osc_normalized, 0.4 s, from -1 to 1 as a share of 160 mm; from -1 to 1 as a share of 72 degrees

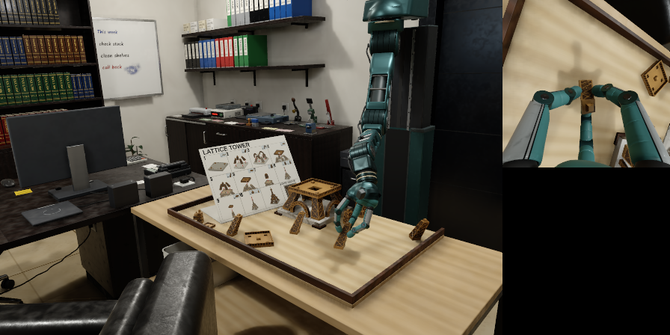R 620 201 94, 45 -19 -87, -17 -98 13, 20, tips 0 -17 152, 17 10 153, -16 9 152. Base. Camera 1535 806 594, -64 -72 -26, -74 68 -4

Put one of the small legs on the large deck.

[-0.009, -0.035, 0.180, 0.000, 0.000, 0.000, 0.94, 0.000, 0.000, 0.000, 0.000, 0.000, 0.000, 0.000, 0.000, 0.000, 0.000, 0.000, 0.000]
